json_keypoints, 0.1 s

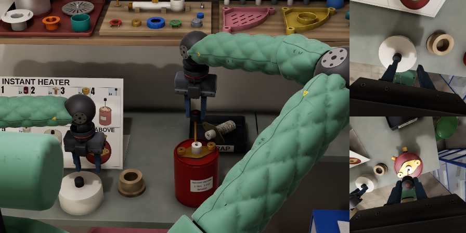R 786 -219 307, 0 1 -100, 0 -100 -1, 30. L 710 93 131, 0 0 -100, 5 -100 0, 50. Camera -481 -397 1182, 81 15 -57, 17 -98 -2
{"right": {"points": [785.7, -219.2, 427.0, 785.6, -193.3, 307.2, 785.5, -243.8, 306.9]}, "left": {"points": [709.1, 93.9, 251.0, 711.2, 58.1, 131.1, 708.0, 128.5, 130.8]}}

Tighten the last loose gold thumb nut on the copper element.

{"right": {"points": [785.9, -219.5, 428.2, 785.7, -208.6, 308.3, 785.6, -228.6, 308.2]}, "left": {"points": [703.0, 124.3, 238.7, 704.1, 88.4, 118.9, 702.8, 158.8, 118.5]}}
